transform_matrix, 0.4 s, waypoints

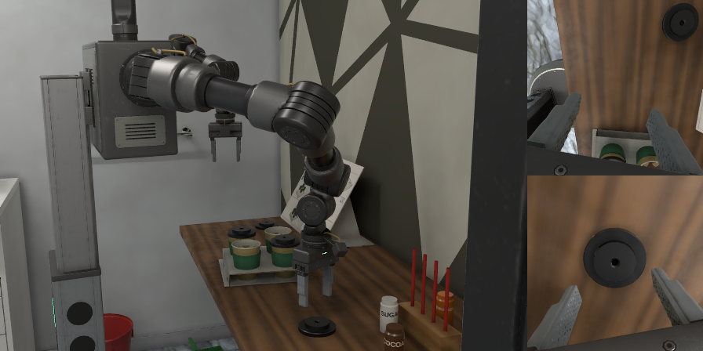R 382 -412 80, -1 0 -100, -91 -41 1, 74. L 413 330 283, 0 0 -100, 93 -36 0, 70. Base. Camera -184 -1546 614, 36 91 -20, 93 -37 -1
right matrix: 0.410 -0.912 -0.007 0.382 -0.912 -0.410 -0.002 -0.412 -0.001 0.008 -1.000 0.080; gripper: 0.074
left matrix: 0.357 0.934 0.003 0.413 0.934 -0.357 0.002 0.330 0.003 0.002 -1.000 0.283; gripper: 0.070
base: 0.000 0.000 0.000

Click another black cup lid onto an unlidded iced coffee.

right matrix: 0.410 -0.912 0.003 0.383 -0.912 -0.410 0.002 -0.417 -0.001 -0.004 -1.000 0.022
left matrix: 0.357 0.934 0.002 0.414 0.934 -0.357 0.002 0.331 0.002 0.002 -1.000 0.283
